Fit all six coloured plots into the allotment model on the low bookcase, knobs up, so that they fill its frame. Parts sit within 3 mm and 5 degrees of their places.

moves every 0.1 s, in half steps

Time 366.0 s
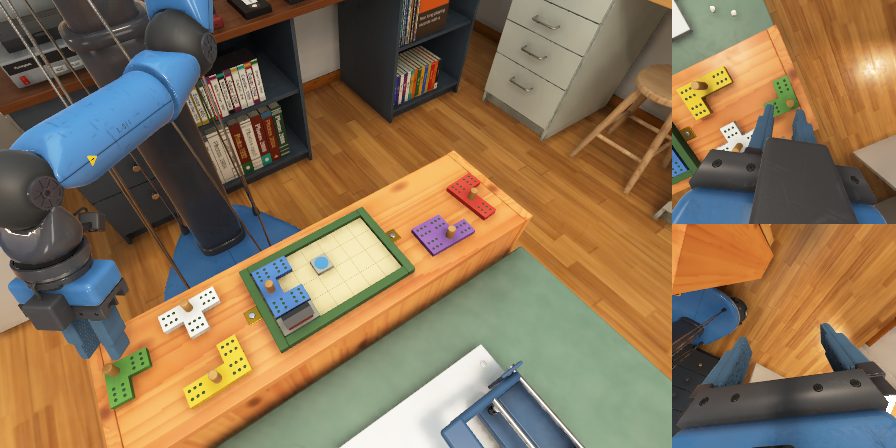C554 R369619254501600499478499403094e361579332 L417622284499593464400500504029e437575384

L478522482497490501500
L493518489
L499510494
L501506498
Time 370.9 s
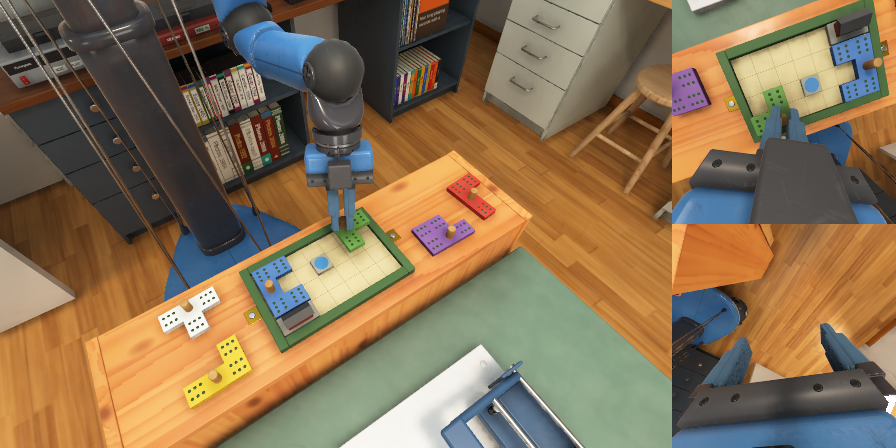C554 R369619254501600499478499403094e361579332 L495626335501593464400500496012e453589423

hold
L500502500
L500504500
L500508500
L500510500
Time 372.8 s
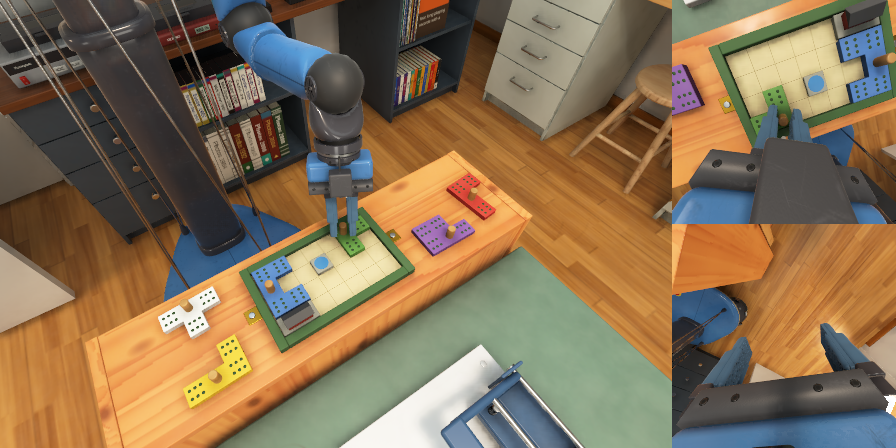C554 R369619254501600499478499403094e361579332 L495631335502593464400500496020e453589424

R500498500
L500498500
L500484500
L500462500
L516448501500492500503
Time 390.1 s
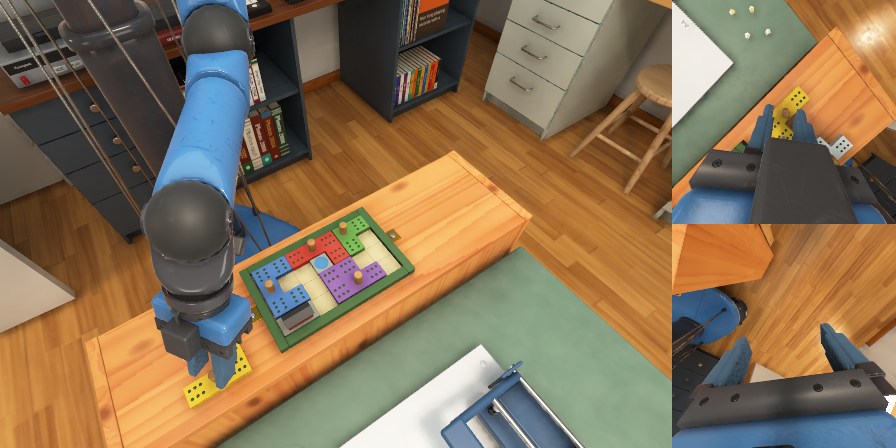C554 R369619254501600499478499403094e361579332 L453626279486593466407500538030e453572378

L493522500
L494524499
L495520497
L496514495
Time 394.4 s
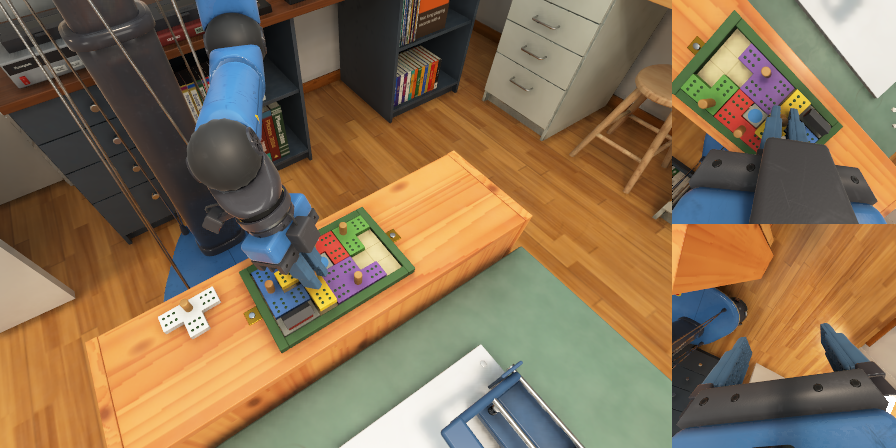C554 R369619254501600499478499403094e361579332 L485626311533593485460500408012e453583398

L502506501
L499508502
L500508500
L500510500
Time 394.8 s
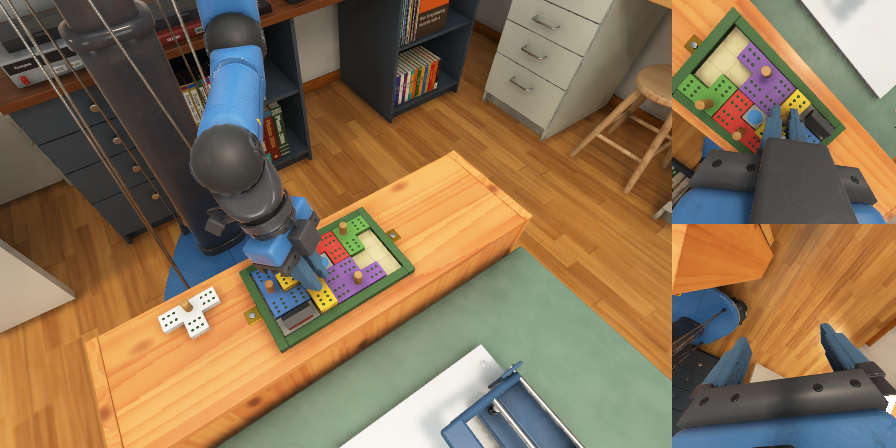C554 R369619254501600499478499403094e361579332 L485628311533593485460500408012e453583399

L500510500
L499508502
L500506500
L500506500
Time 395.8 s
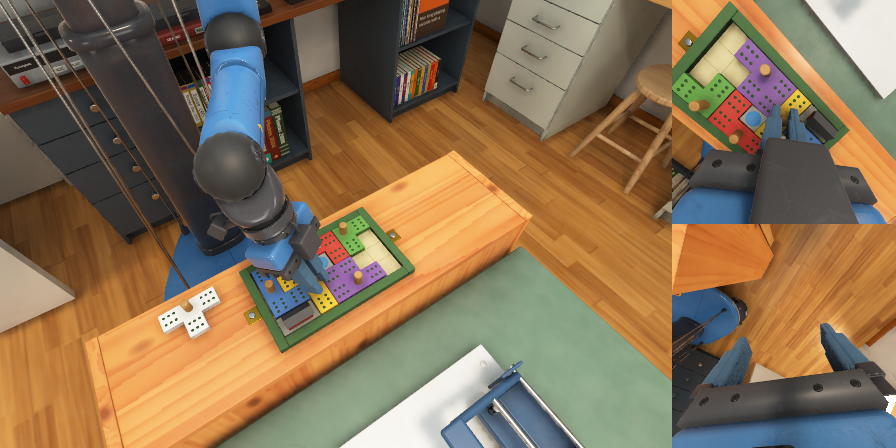C554 R369619254501600499478499403094e361579332 L485630311533593485460500408013e453583399

hold
hold
hold
L499486502
L499464502
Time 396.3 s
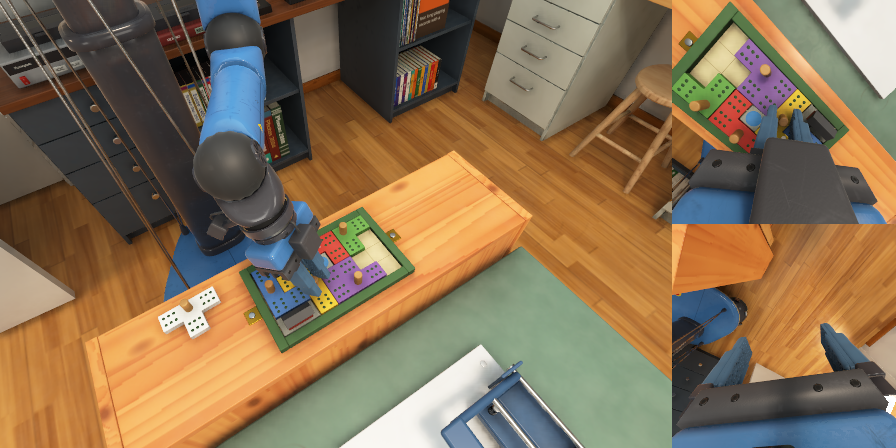C554 R369619254501600499478499403094e361579332 L485629312533593485460500408021e453583399

L482448498500504500500
L451444495502512501500
L416456490502520501504
L387480489501526503500
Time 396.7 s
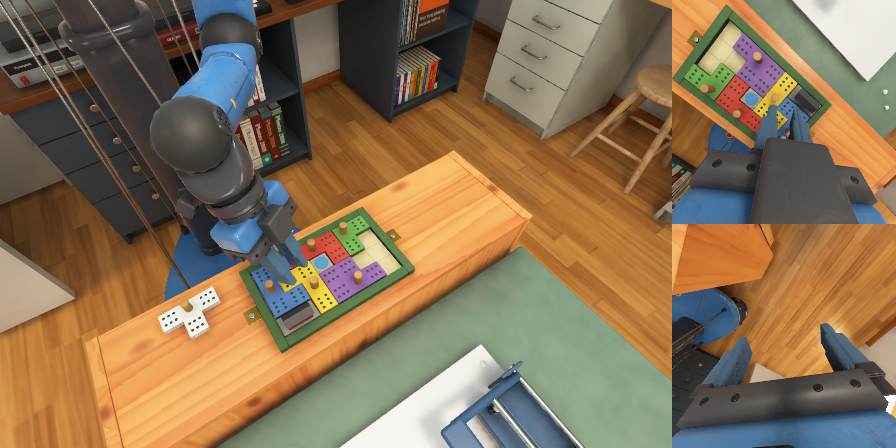C554 R369619254501600499478499403094e361579332 L475619310531593483452500412021e450583398

L373498489502528504507
L368504489503530502500
L378508488503530502500
L397516488502526504500
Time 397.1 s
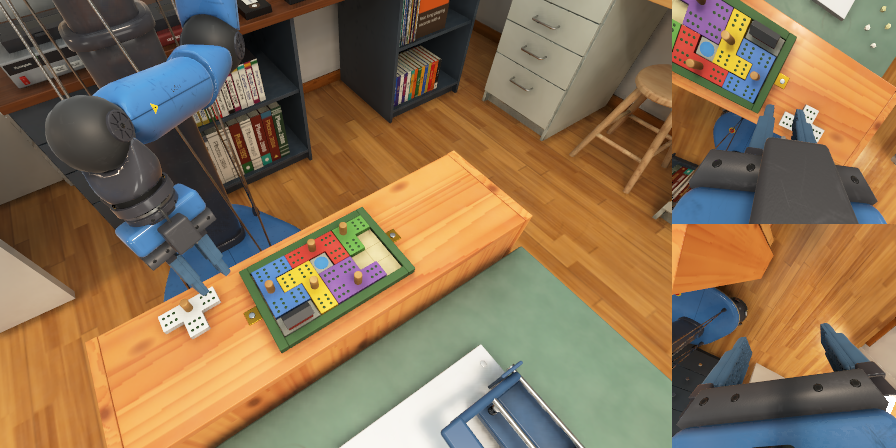C554 R369619254501600499478499403094e361579332 L447619308526594478434501425028e443582397

L423522487501518503500
L452528489501512503500
L478524491501508503503
L494518494
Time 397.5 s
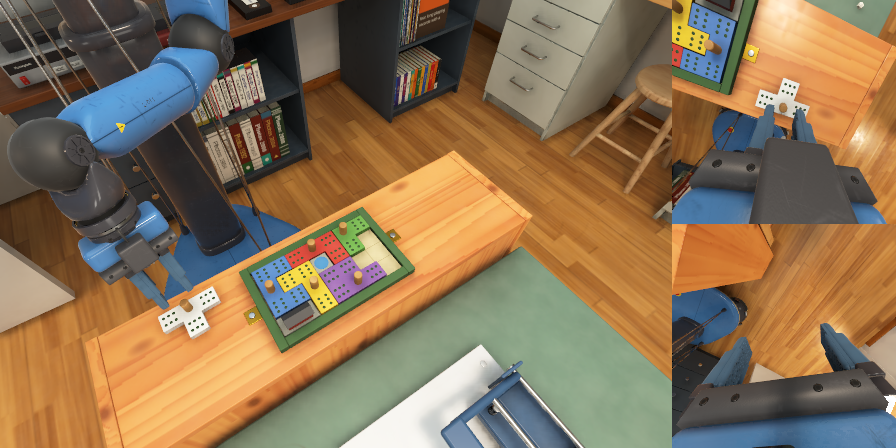C554 R369619254501600499478499403094e361579332 L435624305522595477426500432028e440582396

L501510498
L502504501
L500500500
hold
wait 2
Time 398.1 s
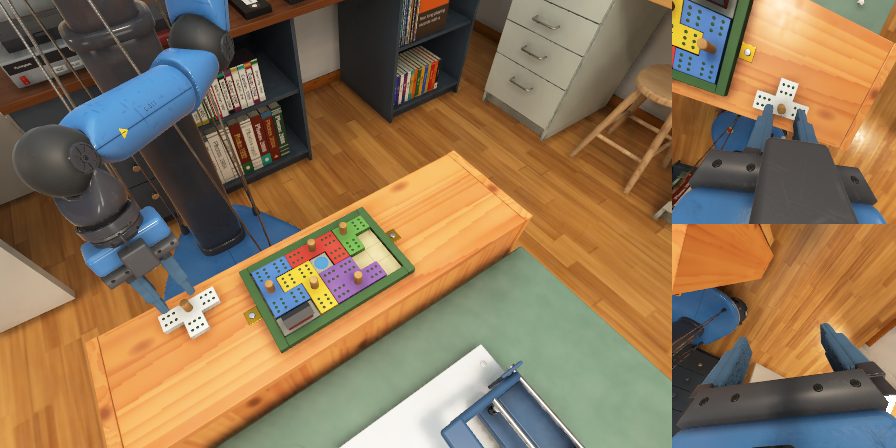C554 R369619254501600499478499403094e361579332 L435626305521595476426500433031e440582396

hold
L508514498
L512530496
L509530496
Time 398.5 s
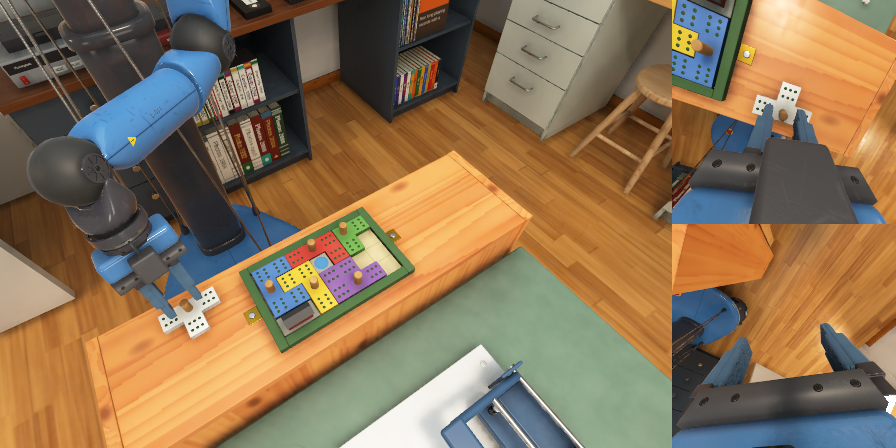C554 R369619254501600499478499403094e361579332 L436629304521595477426500433031e440582396

L505520496
L504510498
L501502498498500499500
hold
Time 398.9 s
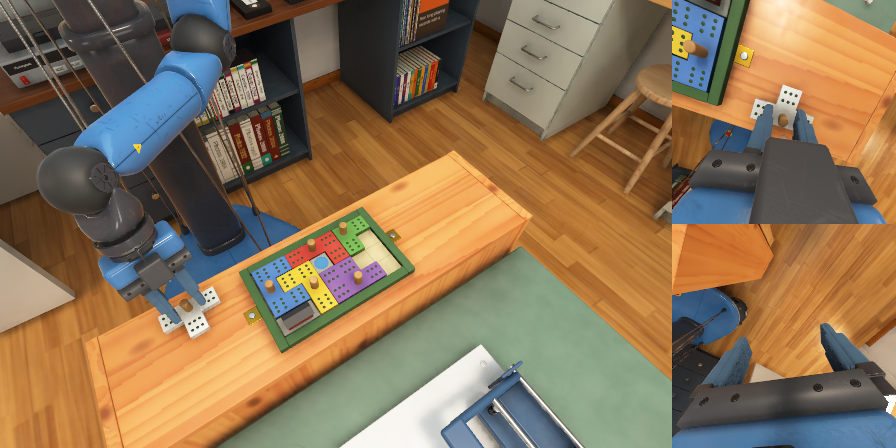C554 R369619254501600499478499403094e361579332 L437632303522595476426500433031e440582396

L499500502500500500470
hold
hold
hold
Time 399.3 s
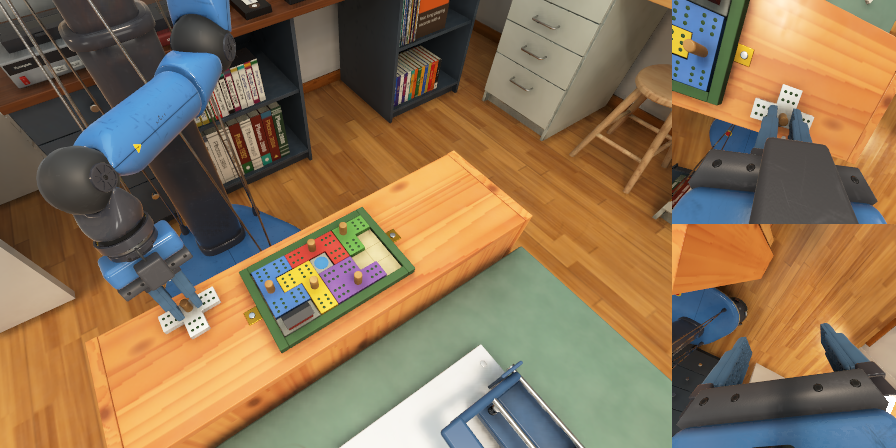C554 R369619254501600499478499403094e361579332 L437632304522595476426500433013e440582396

hold
hold
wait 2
L502476501
L504452500500502500500
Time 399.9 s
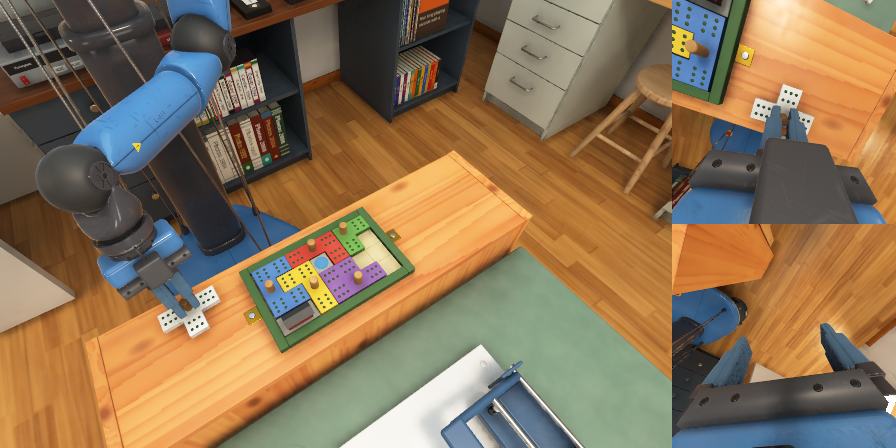C554 R369619254501600499478499403094e361579332 L437630304522595476426500433012e440582396

L518436504500512500500
L539432513500524500500
L567452521500542500500
L592478527501558498500
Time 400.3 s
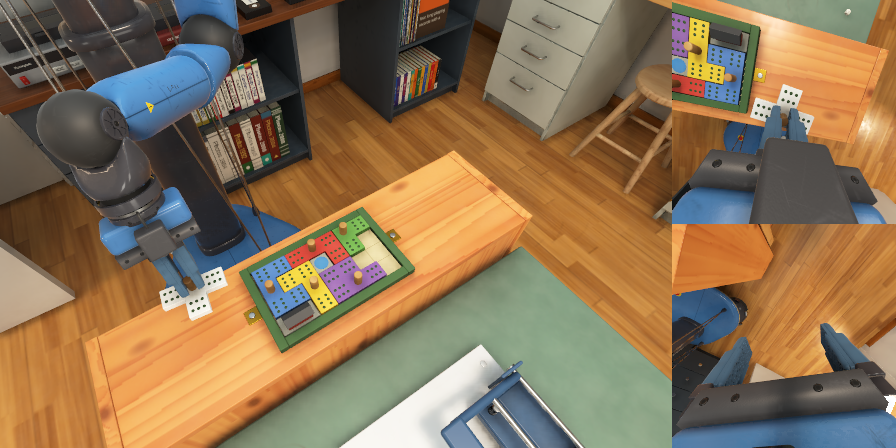C554 R369619254501600499478499403094e361579332 L446617306516595472414500448012e444583399

L603494531501566498500
L606498533500568500500
L606500533500568500500
L604500534501568498500
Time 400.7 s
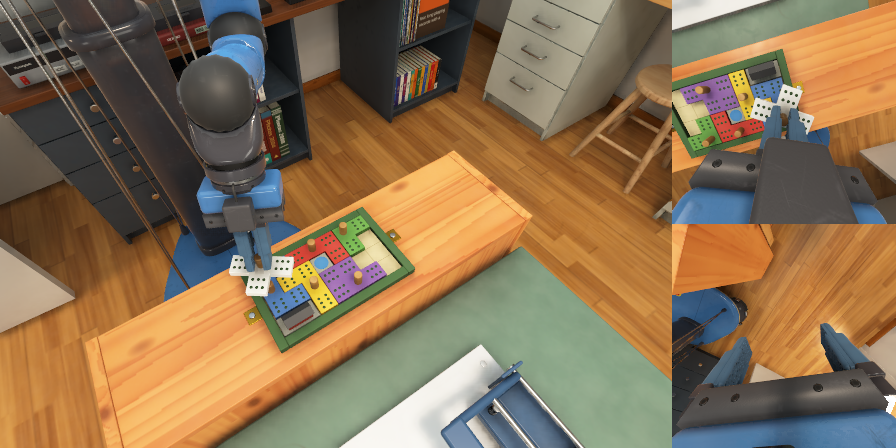C554 R369619254501600499478499403094e361579332 L466616313502595468400499491012e453586407

L604498534499568497500
L604498534499568497500
L603500536501568498500
L603502536501566498500
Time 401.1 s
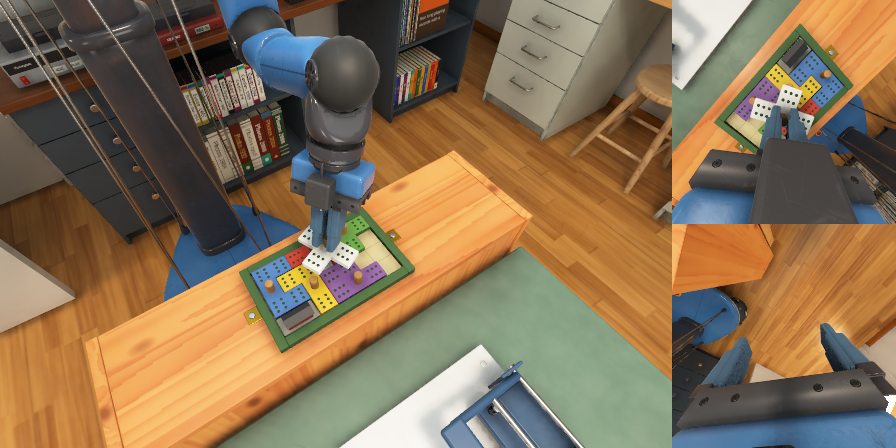C554 R369619254501600499478499403094e361579332 L492616321484595472412500548012e463584404

L591514531500558500500
L573526527500548500500
L543534517501530498500
L516536505
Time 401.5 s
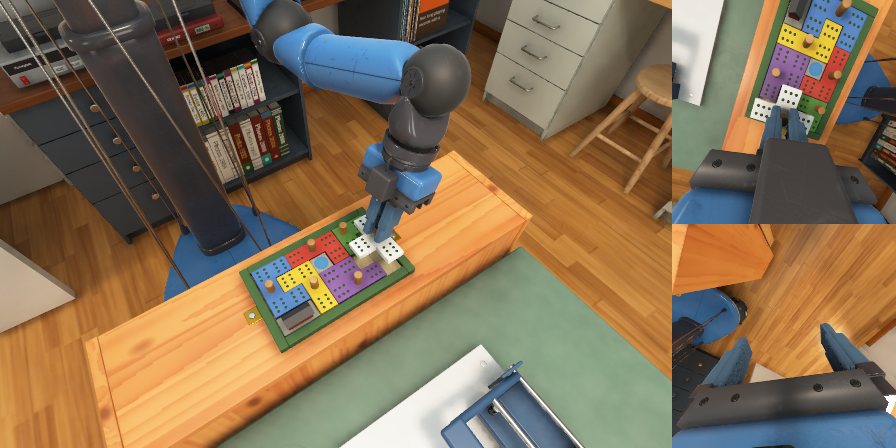C554 R370619254501600499478499403094e361579332 L508622327475594479434499576012e473580400

L502530501499502497500
L497518501
hold
hold
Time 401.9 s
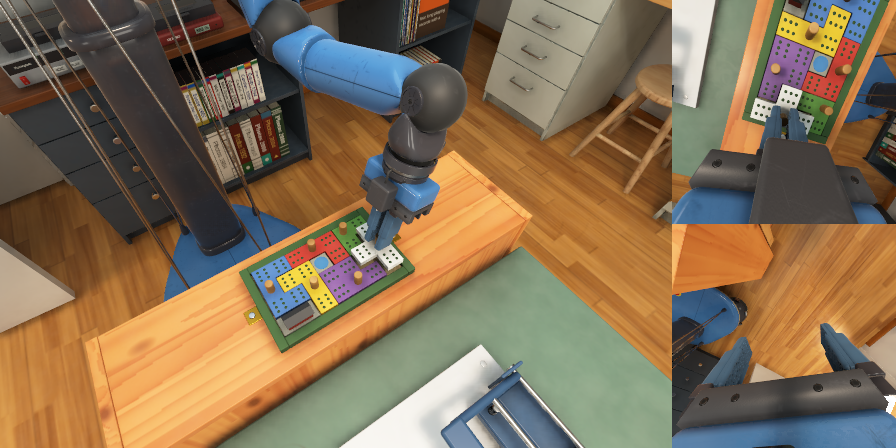C554 R369619254501600499478499403094e361579332 L508626327476595479435500576012e473580401

hold
L502502501
L500504500
L500506500
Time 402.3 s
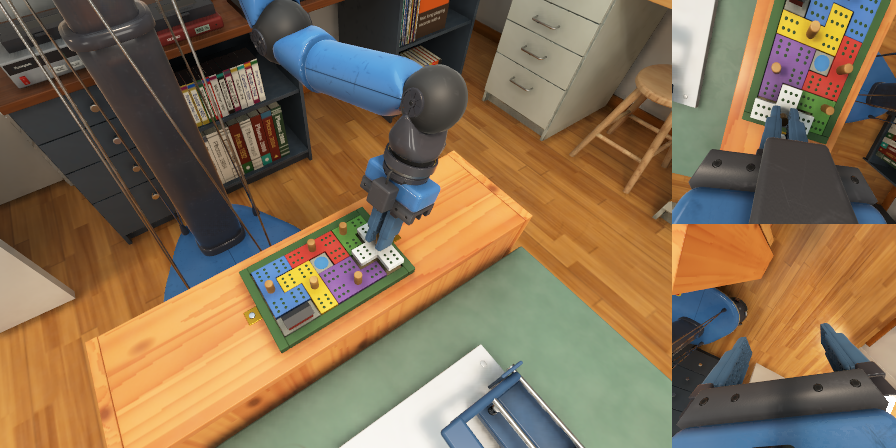C554 R369619254501600499478499403094e361579332 L509627327476595479435500576012e473580401

L500508500
L499510502
L499510502
L500510500
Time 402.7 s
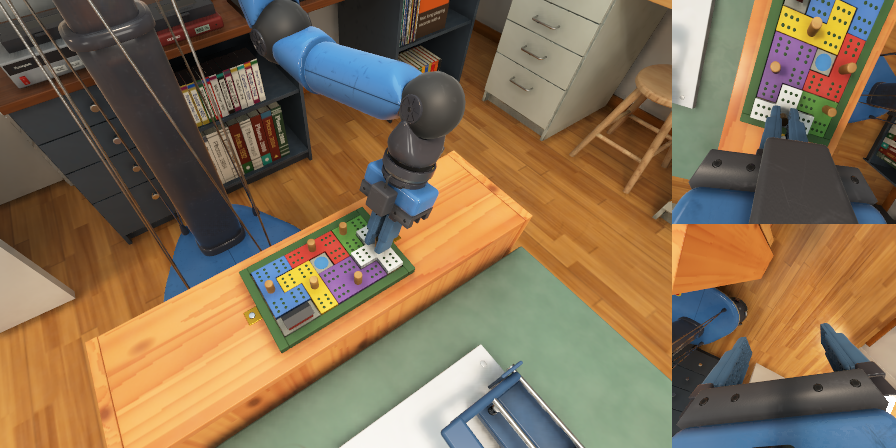C554 R369619254501600499478499403094e361579332 L508629327476595479435500576012e472580401

L500508500
L500504500
L500504500
hold
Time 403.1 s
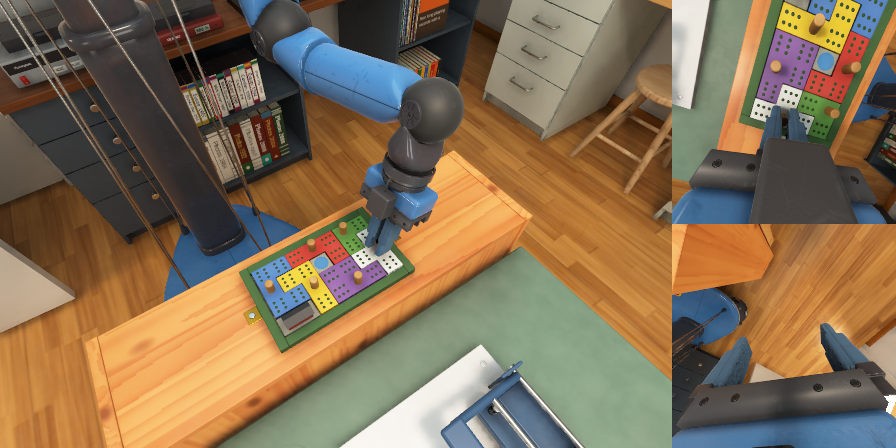C554 R369619254501600499478499403094e361579332 L509631327476595479435500576012e472580401

hold
L500500500500500500510
L500500500500500500508
hold
hold
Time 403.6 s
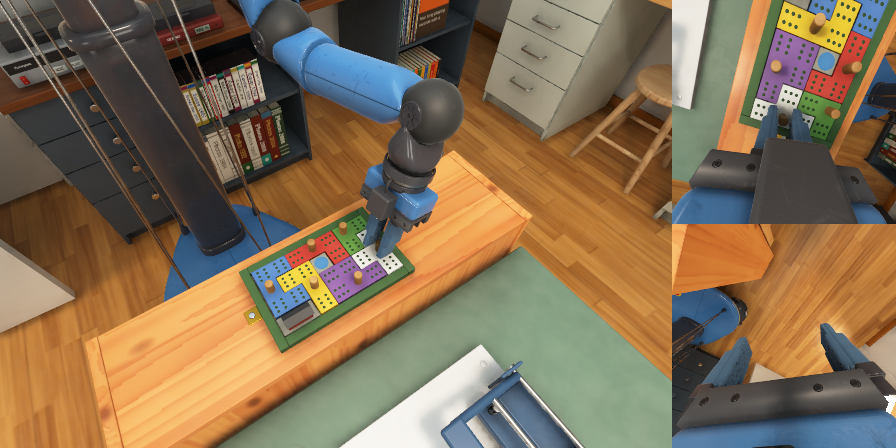C554 R369619254501600499478499403094e361579332 L509631327476595479435500576022e472580401

L499496502
L499476502
L497452501500498500506
L485434505500486500500
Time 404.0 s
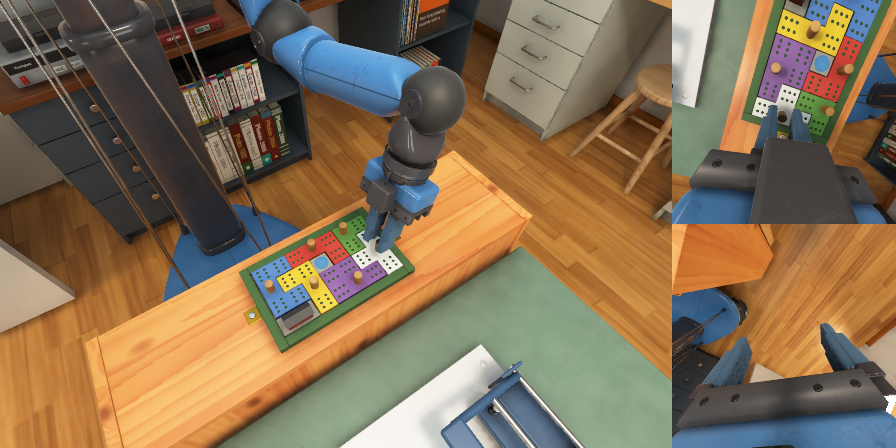C554 R369619254501600499478499403094e361579332 L508625327476595479435500576020e472580401

L472426511499470502515
L459436517499456502500
L449452522499448502507
L450464520499450502500
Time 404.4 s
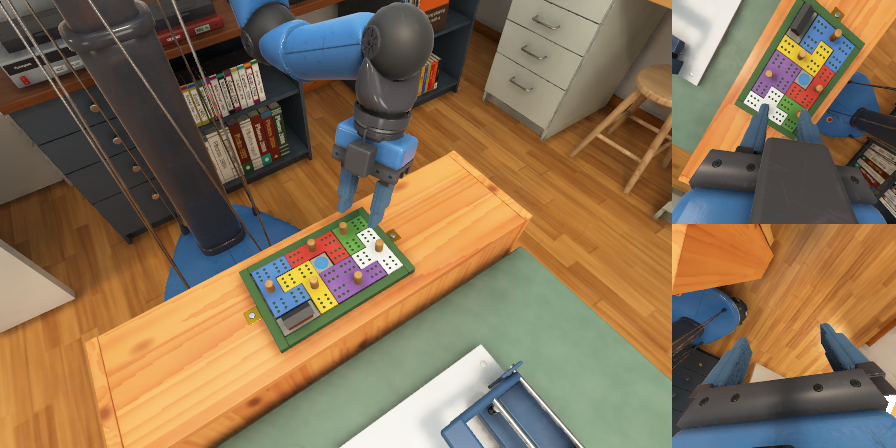C554 R369619254501600499478499403094e361579332 L500611330483594471415501552042e465584408

L460472515499456502500
L472482511499468502500
L481488507499480502503
L488494504499488502500
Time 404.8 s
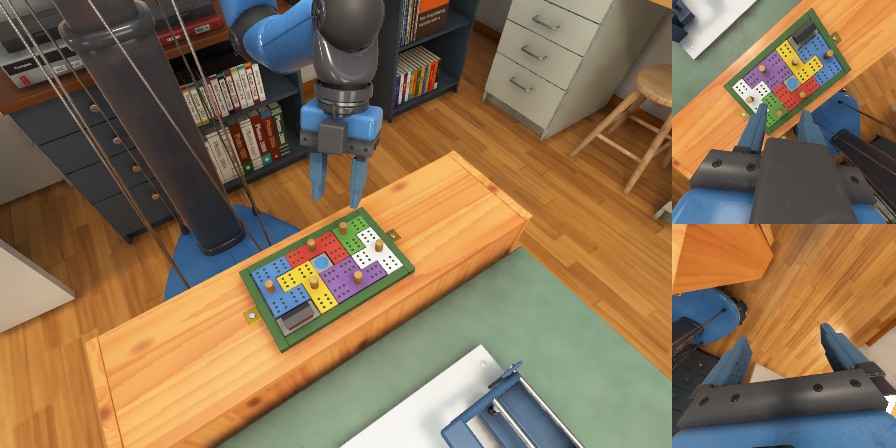C554 R369619254501600499478499403094e361579332 L493607333491594467404501529045e460586413

L493496503500492500500
L496498502
hold
hold
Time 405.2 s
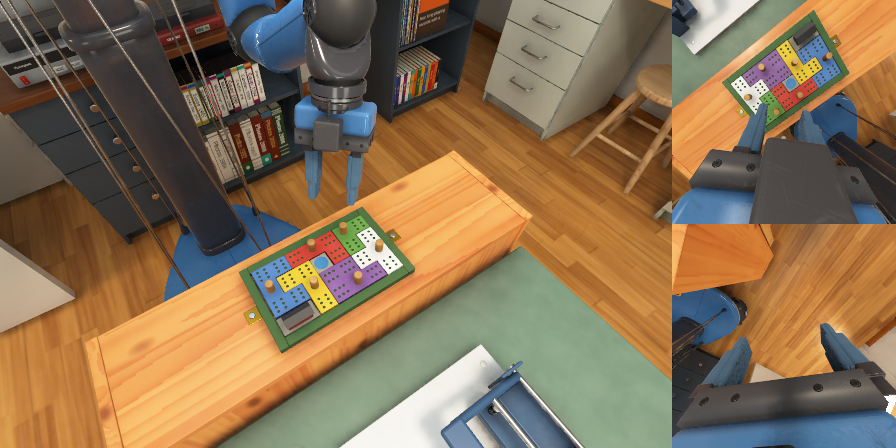C554 R369619254501600499478499403094e361579332 L492606334492594467403501525045e459587414

hold
hold
hold
hold
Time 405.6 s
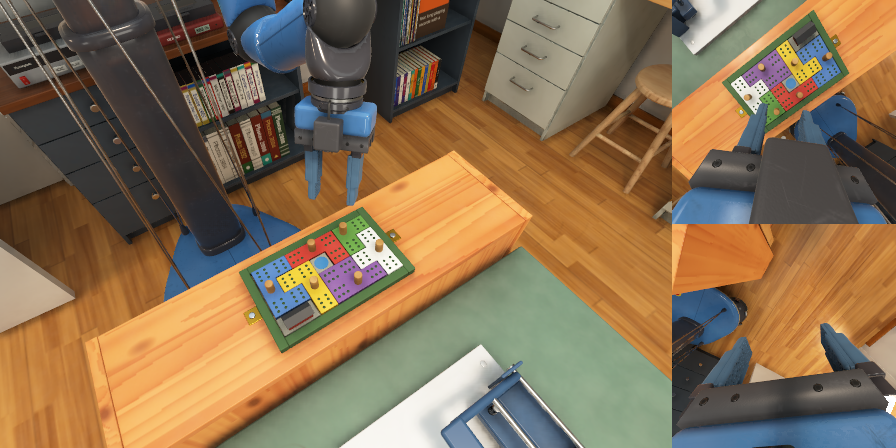C554 R369619254501600499478499403094e361579332 L492606334492594467403501525045e459587414

hold
hold
hold
hold
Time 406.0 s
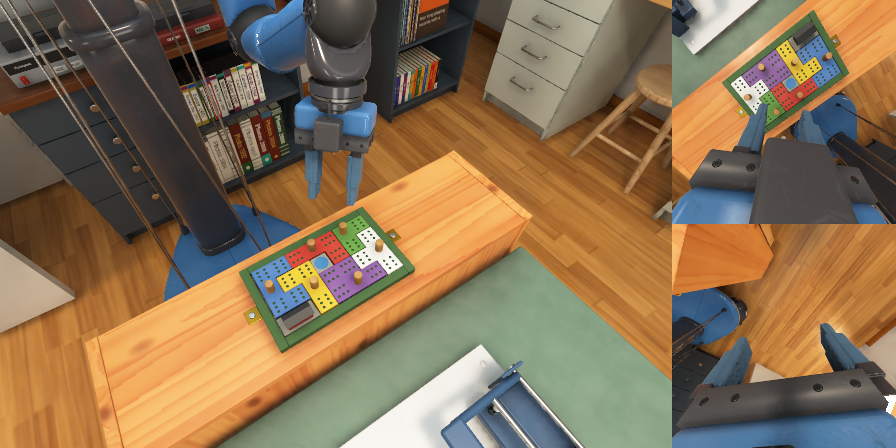C554 R369619254501600499478499403094e361579332 L492606334492594467403501525045e459587414

done
